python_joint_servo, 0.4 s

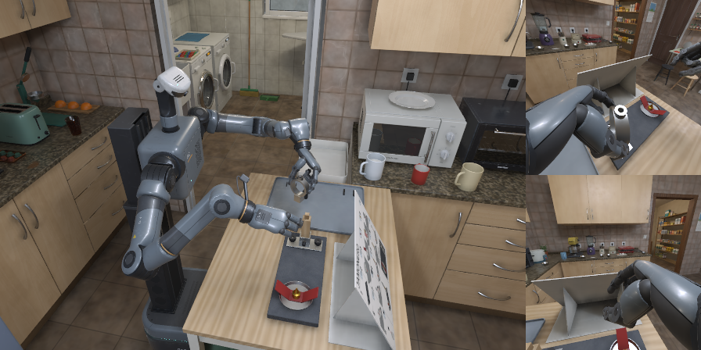R joints -2 60 31 129 57 -68 65, 542 -400 301, 53 45 -72, 81 -53 26, 14, tips 16 25 123, 25 67 125, 6 44 74, -13 40 66. L joints 70 34 -44 101 77 -66 61, 562 -133 250, -34 -54 -77, -89 45 8, 42, tips 17 -7 124, 27 -85 125, 6 -45 63, -14 -43 56. Torso joints 658. Base. Camera 551 -1178 1005, -10 82 -56, 99 12 0
right.servo_j([-0.028, 1.045, 0.533, 2.260, 0.998, -1.189, 1.134])
right.gripper.move(0.014)
right.move_thumb(0.016, 0.025, 0.123)
right.move_index(0.025, 0.067, 0.125)
right.move_middle(0.006, 0.044, 0.074)
right.move_ring(-0.013, 0.040, 0.066)
left.servo_j([1.218, 0.588, -0.775, 1.754, 1.336, -1.152, 1.073])
left.gripper.move(0.042)
left.move_thumb(0.017, -0.007, 0.124)
left.move_index(0.027, -0.085, 0.125)
left.move_middle(0.006, -0.045, 0.063)
left.move_ring(-0.014, -0.043, 0.056)
torso.move(0.658)
base.move(0.000, 0.000, 0.000)

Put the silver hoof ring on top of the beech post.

right.servo_j([-0.029, 1.044, 0.534, 2.260, 0.999, -1.189, 1.134])
right.gripper.move(0.013)
right.move_middle(0.006, 0.044, 0.075)
left.servo_j([1.314, 0.508, -0.865, 1.733, 1.055, -1.190, 1.493])
left.gripper.move(0.027)
left.move_thumb(0.020, -0.026, 0.123)
left.move_index(0.026, -0.066, 0.123)
left.move_ring(-0.013, -0.043, 0.056)
